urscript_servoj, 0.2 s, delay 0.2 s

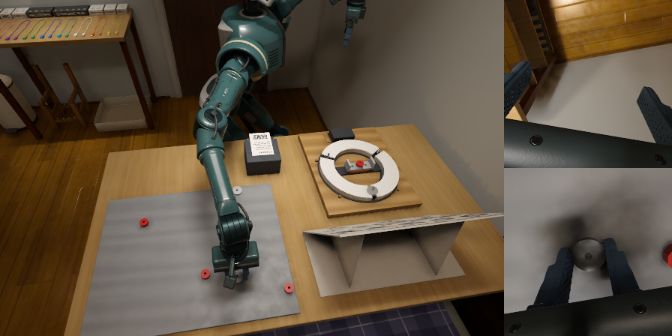R joints 57 92 -74 37 -76 73 10, 218 -824 23, 6 -13 -99, -91 -41 0, 33. L joints 126 40 -96 105 -59 99 -114, 389 150 266, 0 0 -100, 0 100 0, 110. Torso joints 258. Base. Camera 321 -1083 792, -16 63 -76, 96 27 1
servoj([0.9874, 1.6139, -1.2995, 0.6494, -1.3306, 1.2655, 0.1716]) # right
rq_move(179) # right
servoj([2.1934, 0.6999, -1.6806, 1.8407, -1.0338, 1.7261, -1.9832]) # left
rq_move(0) # left
set_torso([0.258])
set_base([0.000, 0.000, 0.0000])

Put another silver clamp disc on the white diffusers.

servoj([1.0316, 1.6463, -1.1938, 0.6908, -1.4504, 1.3611, 0.1999]) # right
rq_move(254) # right
